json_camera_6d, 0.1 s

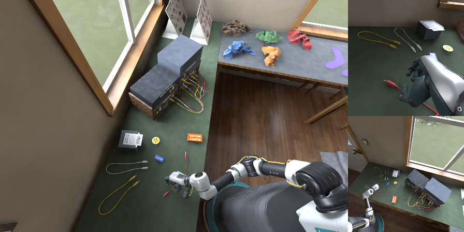R -22 410 919, -35 74 57, -76 -58 29, 11, tips 17 28 107, 17 66 108, 6 43 74, -10 40 66, -21 39 60. Base. Camera 1054, 3 -48 -88
{"arm": {"position": [-0.022, 0.410, 0.919], "rotation": [-0.545, 0.332, -0.770, -0.760, -0.583, 0.287], "gripper": 0.011, "thumb": [0.017, 0.028, 0.107], "index": [0.017, 0.066, 0.108], "middle": [0.006, 0.043, 0.074], "ring": [-0.010, 0.040, 0.066], "little": [-0.021, 0.039, 0.060]}, "base": [0.000, 0.000, 0.000]}

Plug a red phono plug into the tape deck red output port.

{"arm": {"position": [-0.042, 0.444, 0.926], "rotation": [-0.551, 0.327, -0.768, -0.755, -0.588, 0.291], "gripper": 0.011, "thumb": [0.017, 0.028, 0.107], "index": [0.017, 0.065, 0.108], "middle": [0.006, 0.043, 0.074], "ring": [-0.010, 0.040, 0.065], "little": [-0.021, 0.039, 0.060]}, "base": [0.000, 0.000, 0.000]}
